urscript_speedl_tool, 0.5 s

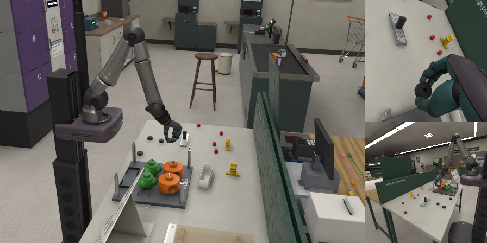R -29 823 1621, 0 100 0, 73 0 68, 25, tips 16 25 124, 24 65 125, 6 65 125, -10 43 56, -22 42 51. Base. Camera 964, 1 40 91, 100 -4 0

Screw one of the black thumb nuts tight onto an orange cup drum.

speedl(in_tool([-0.170, -0.135, -0.003, 0.00, 0.00, 0.00]), a=5)
rq_move(228)
set_thumb([0.000, 0.000, 0.000])
set_index([0.000, 0.000, 0.000])
set_middle([0.000, 0.000, 0.000])
set_ring([0.000, 0.000, 0.000])
set_little([0.000, 0.000, 0.000])
set_base([0.000, 0.000, 0.000])
